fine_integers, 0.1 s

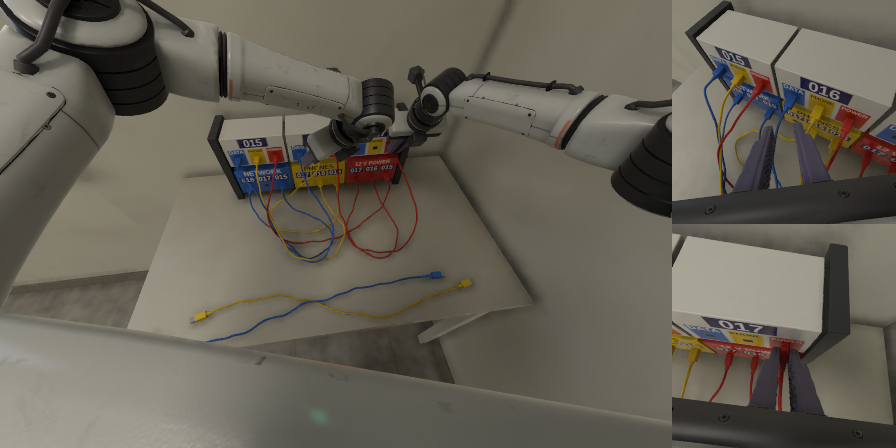R 730 -79 174, 53 16 -83, 28 -96 0, 13. L 599 139 214, 42 52 -74, 78 -62 0, 27. Base. Camera 143 11 577, 58 8 -81, 14 -99 0
72992,-7872,17443,-28980,-4072,-8799,1285,59886,13868,21430,-24095,-11593,-9302,2687,0,0,0

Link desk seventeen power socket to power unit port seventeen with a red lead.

72891,-7898,17555,-28969,-4072,-8813,2685,59842,13839,21466,-24094,-11591,-9311,2687,13,2,3
